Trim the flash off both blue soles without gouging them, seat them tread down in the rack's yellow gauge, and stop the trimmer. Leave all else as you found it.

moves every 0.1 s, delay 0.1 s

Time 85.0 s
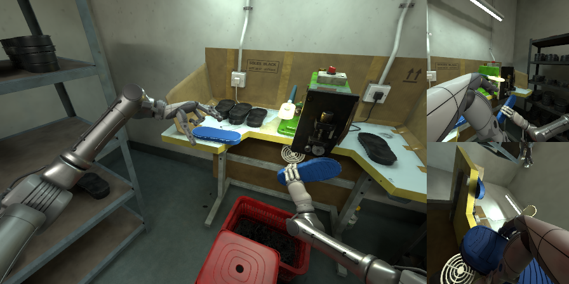C532 R590648414537505593445421526079t511501634i525596635m507597635r489597631e608621285 L493576390568565468433540438104t509510633i525389635m507387636r489457571e403583318 E500532

Rt499533498r500495500
Rt499533498
Rt499533498
Rt499533498
Rt499533498
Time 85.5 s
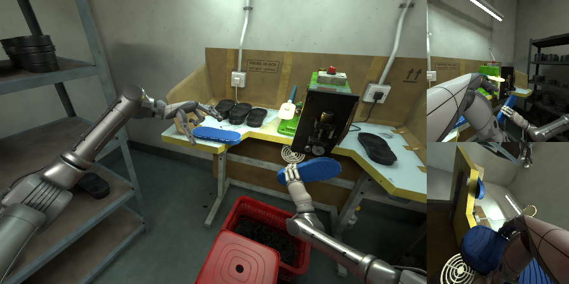C532 R590648414537505593445421526079t511501634i525596635m507597635r489598632e608621285 L493576390568565468433540438104t509510633i525389635m507387636r489457571e403583318 E500532

Rt499533498
Rt499533498
Rt499533498
Rt499533498
Rt499533498
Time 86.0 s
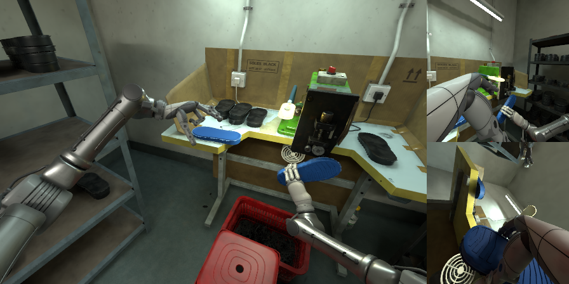C532 R590648414537505593445421526079t511501634i525596635m507597635r489598632e608621285 L493576390568565468433540438104t509510633i525389635m507387636r489457571e403583318 E500532

R496493501t499533498
R493486503502501501500t499533498
R492482504t499533498
R492484504502501501500t499533498
R495485502503501504500t499533498
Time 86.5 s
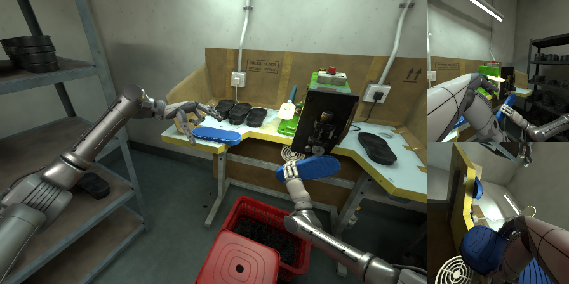C532 R588644415538504593446420525079t511501634i525596635m507597635r489598632e607620286 L493576390568565468433540438104t509510633i525389635m507387636r489457571e403583318 E500532

R497484501505500508500t499533498m500492499
R501480498505500510500t502535498r499496500
R501482497504500508500t502535498
R504484496503500506500t502535498
R507486495502500503500t502535498r500496500
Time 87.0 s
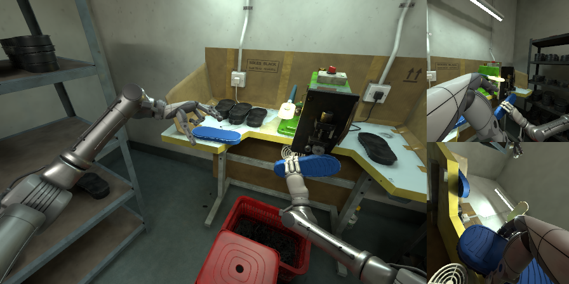C532 R587638415538503593459411519078t510500634i524595635m506595635r489596632e606621286 L493576389568566468433540438104t509510633i525389635m507387636r489457571e403583318 E500532

R510488493501500501500t502535498e510494498
R511488493t502535498
R512488492t502535498
R513489492499500497500t502536499
R514488492499500495500t502536499
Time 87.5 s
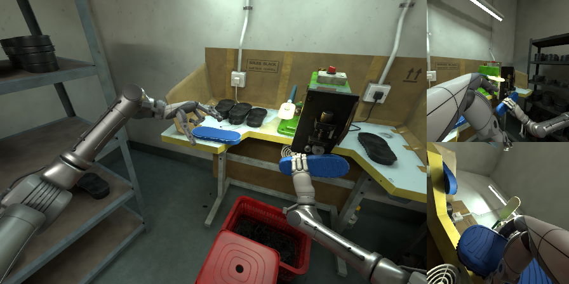C533 R593634412538502593464408517080t510499633i524595635m506595635r489596631e610620283 L493576389568566468433540438104t509510633i525389635m507387636r489457571e403583318 E500532

R513489492498500494500t502537499
R510493493t503538499i500485500r500497500
R506498495t503539499m500494500
R504503495t503539499
R505506492t503538498m500492499
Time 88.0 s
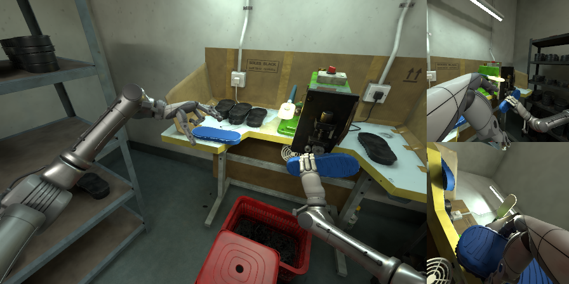C532 R599631409538502593460410518083t510497633i524596636m506597635r489598631e616618279 L493576389568566468433540438104t509510633i525389635m507387636r489457571e403583318 E500532

R513503487501500503500t503538498i500482499r500496500
R521497483503500508500t503538498m500490499
R524492483507500514500t503537498
R522491486509500519500t503536498e499504496
R514494492510500521500t503536498r499494501e491507503
